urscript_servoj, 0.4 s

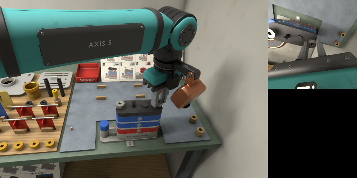R joints 11 3 92 0 85 87, 682 -120 153, 0 0 -100, 99 -14 0, 26. Camera 337 -333 512, 57 53 -63, 71 -70 5
servoj([0.1911, 0.0576, 1.6011, 0.0029, 1.4782, 1.5203])
rq_move(196)

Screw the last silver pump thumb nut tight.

servoj([0.1902, 0.0583, 1.6008, 0.0033, 1.4794, 1.5476])
rq_move(170)
